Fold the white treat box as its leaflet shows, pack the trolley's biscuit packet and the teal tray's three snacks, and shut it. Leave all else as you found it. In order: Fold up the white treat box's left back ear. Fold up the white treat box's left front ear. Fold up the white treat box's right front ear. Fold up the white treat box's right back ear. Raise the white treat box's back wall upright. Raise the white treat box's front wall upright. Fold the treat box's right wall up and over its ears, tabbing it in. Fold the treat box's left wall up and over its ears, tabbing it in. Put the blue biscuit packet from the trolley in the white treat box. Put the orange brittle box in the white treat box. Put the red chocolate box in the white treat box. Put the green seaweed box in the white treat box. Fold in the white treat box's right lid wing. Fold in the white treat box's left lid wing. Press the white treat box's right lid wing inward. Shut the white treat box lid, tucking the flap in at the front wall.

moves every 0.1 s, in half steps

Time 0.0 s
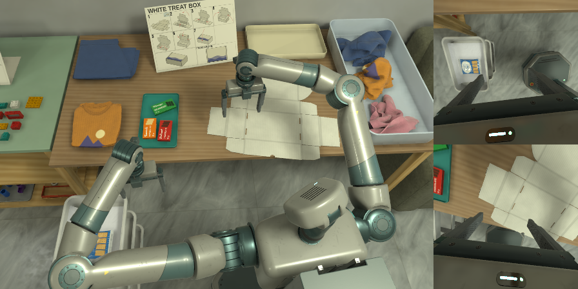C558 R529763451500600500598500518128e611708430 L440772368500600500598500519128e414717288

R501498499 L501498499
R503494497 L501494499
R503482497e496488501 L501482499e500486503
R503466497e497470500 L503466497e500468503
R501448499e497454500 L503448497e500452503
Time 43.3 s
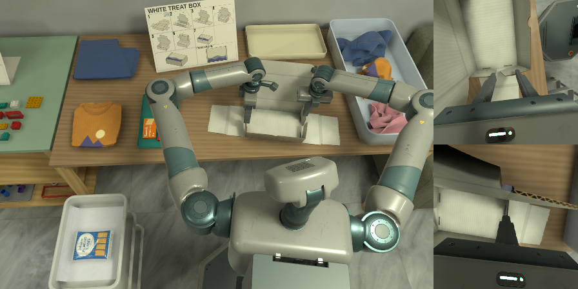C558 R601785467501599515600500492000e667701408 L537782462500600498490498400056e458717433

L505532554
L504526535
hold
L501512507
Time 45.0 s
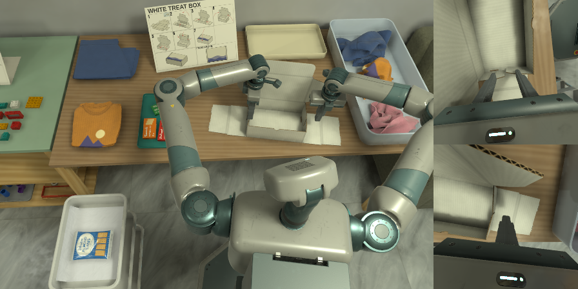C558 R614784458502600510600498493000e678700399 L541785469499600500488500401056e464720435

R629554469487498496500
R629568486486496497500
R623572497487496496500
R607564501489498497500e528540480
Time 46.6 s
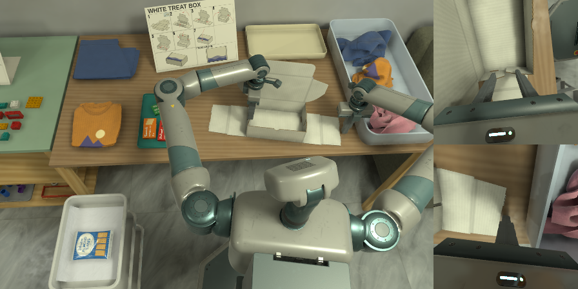C558 R645800455505600499600495495000e691710390 L542785469500600500488500401056e464720435

R497514500503500506500
R499520499503500509500
R499522499503500509500
R496516499
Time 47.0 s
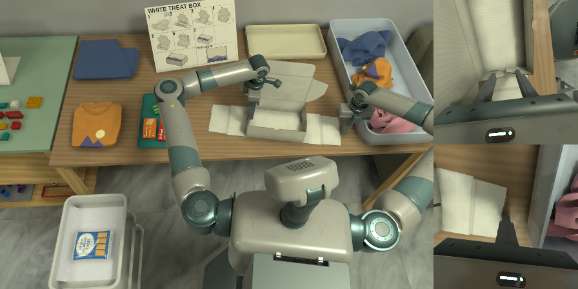C558 R645803455502600500600498495000e693712388 L542785469500600500488500401056e464720435

R492510500
R486504500
R482504501499500501500
hold
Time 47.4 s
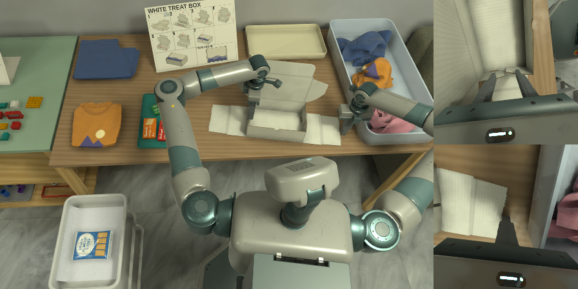C558 R645803455501600501600499495000e693713388 L542785469500600500488500401056e464720435

R487504501501500501500
R492502500508500500500
R492500500516500499500
R493496501525500500500
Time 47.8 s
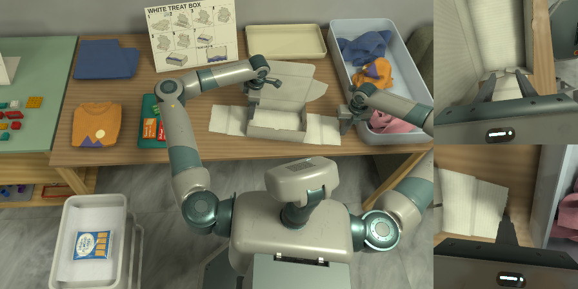C558 R644803455501600503600499495000e693713388 L542785469500600500488500401056e464720435

R493490501535500505500e537496452
R490486501541502510500e547506440
R490482501541504519500e553512428
R487476498534506529500
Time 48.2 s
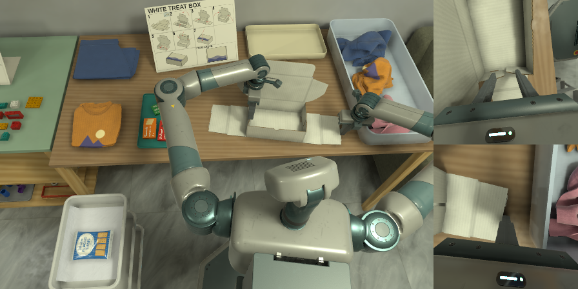C558 R644802455499597523600503494000e700713379 L542785469500600500488500401056e464720435

R484470498525508537500
R480456500518510541500
R473442501511510545500
R465428504509508547500
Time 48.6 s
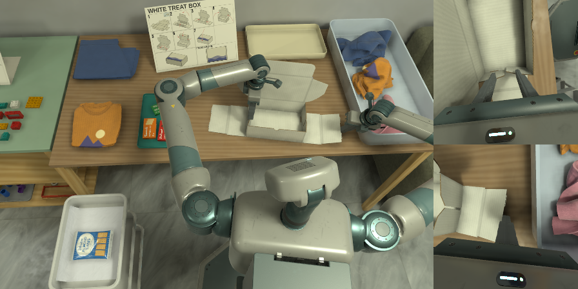C558 R642797455481592535597524490000e707716368 L542785468500600500488500401056e464720435

R458420505505504548500
R448416507505500548500
R439418507502498548500
R436426506498496538500e500498500
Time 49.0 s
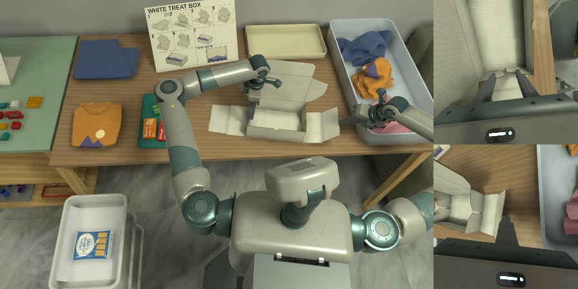C558 R635785456459584537587547489000e710717361 L542785468500600500489500401057e464720435

R442438507493494527500
R459456504493494515500
R475476503
hold
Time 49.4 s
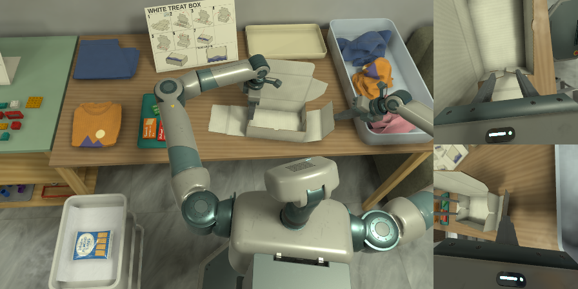C558 R628777456449579533582557490000e709716363 L542785468500600500489500401058e464720435

hold
hold
L497516497
hold
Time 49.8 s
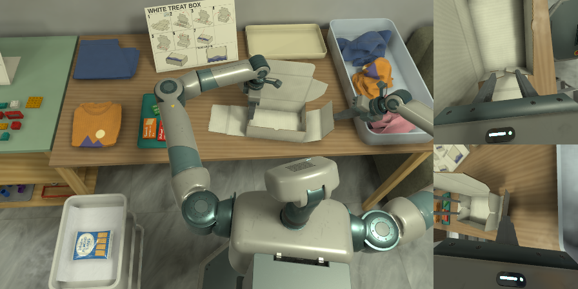C558 R628776456448579533581557490000e709716364 L542785468500600500489500401055e464720435

R497498500500500500540 L497516497500500500512
R497498500500500500540
R497500500500500500540
R497500500500500500540
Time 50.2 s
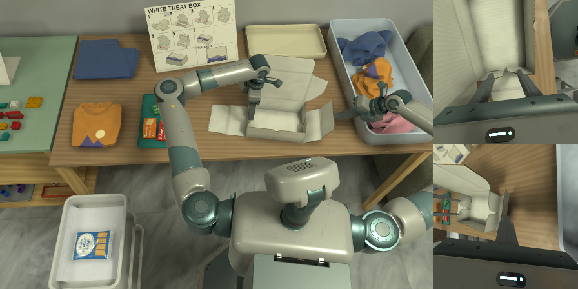C558 R628776456448579533581557490000e709716364 L542784468500600501489501401066e464719435

R497500500500500500540
R497500500500500500540
R497500500500500500540
hold
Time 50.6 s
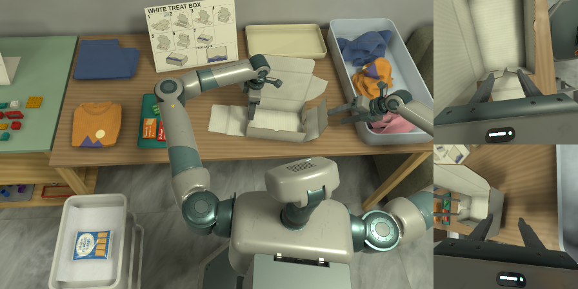C558 R628776456448579533581558490080e709716363 L542784468500600501489501401066e464719435

hold
hold
R492498500499498499500
R479496501493494501500
R455492505486488506500
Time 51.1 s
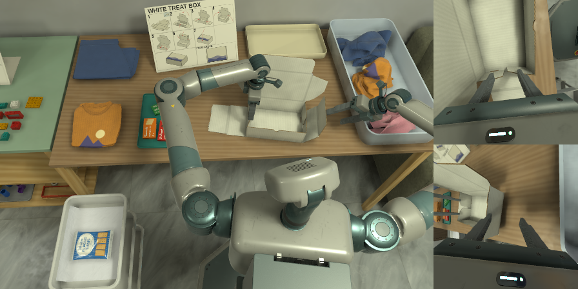C558 R627776456447579531581558490080e709716364 L542784468500600501489501401066e464719435

R421490511477482511500
R391492515473478515500e441500600
R370504516474478520500
R365522517480482517500
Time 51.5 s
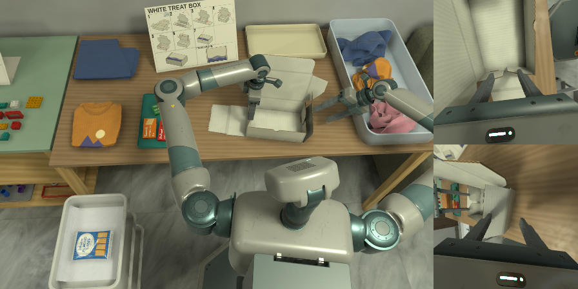C558 R611775459438577513577563491080e701716378 L542784468500600501489501401066e464719435

R373544516
R394558512493496499500
R429556508496498482500e441490566
R459542504496500467500e440456559
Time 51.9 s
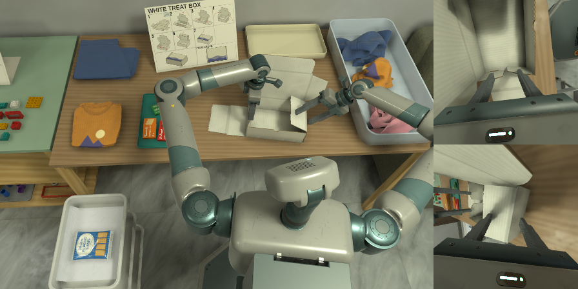C558 R595783460439579508578562490080e692720390 L542784468500600501489501401066e464719435

R482534501495500458500
R494530500495500452500
R500526500495500452500
R503526500495500452500
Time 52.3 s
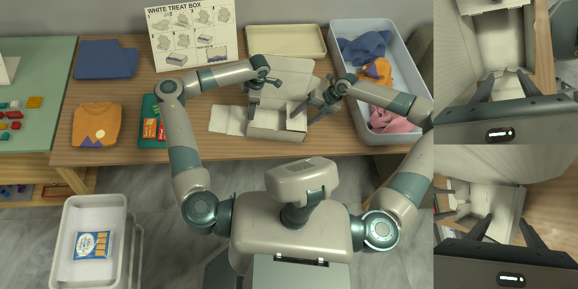C558 R594788460459591505590541489080e682710398 L542784468500600501489501401066e464719435

R508526500495500452500
R514528500493500450500
R521532499495500449500
R525534497496500453500e423466542
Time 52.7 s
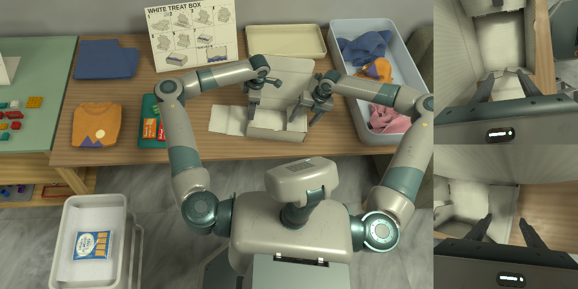C558 R596793460484599502598516488080e671703406 L542784468500600501489501401066e464719435

R527532496498500460500e435474533
R523526497497500472500
R516516499499500482500
hold
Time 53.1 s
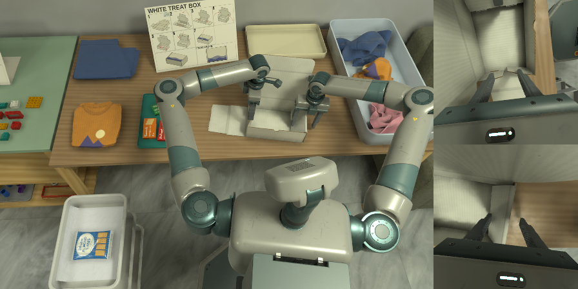C558 R599796460499600501599501488080e663700410 L542784468500600501489501401066e464719435

hold
hold
R500502500499500499460
R500502500499500499460
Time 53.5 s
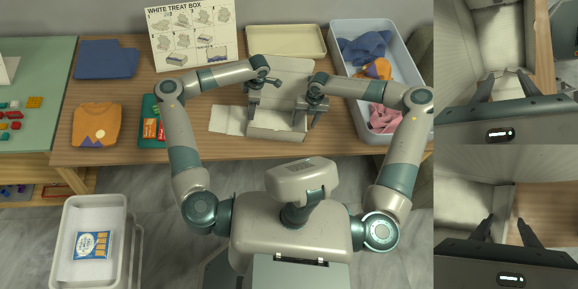C558 R600797460500600500599500488054e662700410 L542784468500600501489501401066e464719435

R500502500499500499460
R501500499500500500460
hold
L497522497
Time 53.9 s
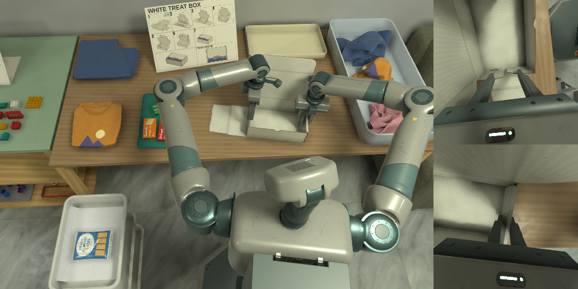C558 R600796460498600500599502488018e663700410 L542784469500600501489501401066e464719435

R501502499
R500498500
R497492500
R500494500
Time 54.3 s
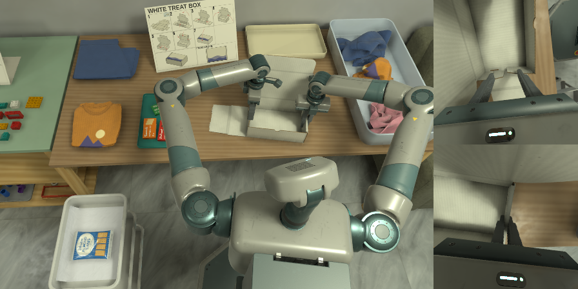C558 R601796460500600500599500488009e663700410 L542784469500600501489501401066e464719435

R503496500
R504500499
hold
hold
hold
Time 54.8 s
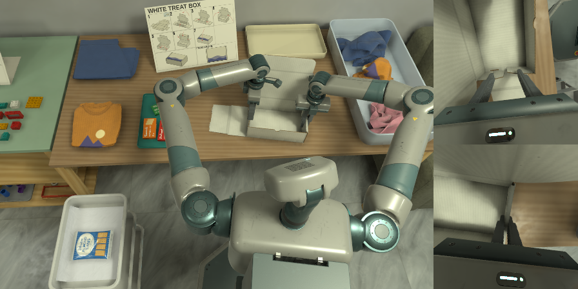C558 R601796460500600500599500488009e663699410 L542784469500600501489501401066e464719435

R503510500
R504522499
R504532499
R507544499
R509552497
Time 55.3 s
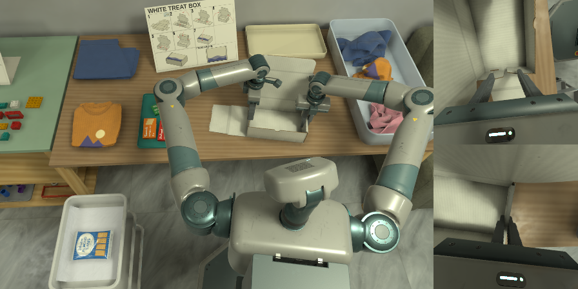C558 R601796460500600500599500488009e663700410 L542784469500600501489501401066e464719435

R507558499
R507548499499500499500
R506536497
R503524497
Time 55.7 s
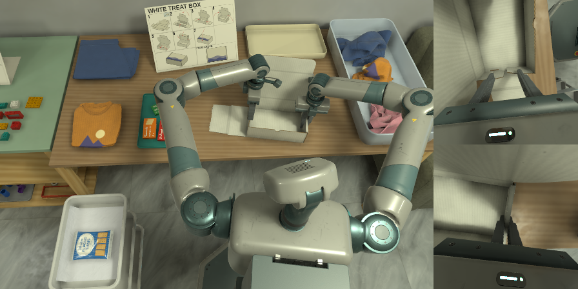C558 R601798460500600502599500488009e663701410 L542784469500600501489501401066e464720435

R500516497e493502504
R500514497e493502504
hold
hold
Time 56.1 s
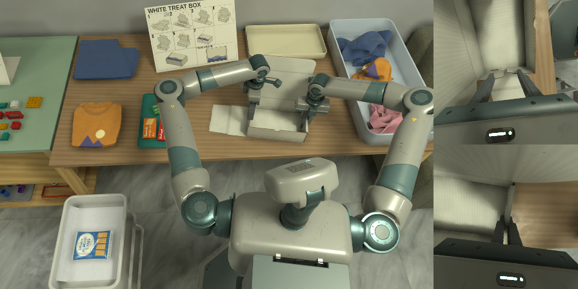C558 R601798460500600501599500488009e663700410 L542784469500600500489500401066e464719435

hold
R500498497497500500515
R500480497
R499446499
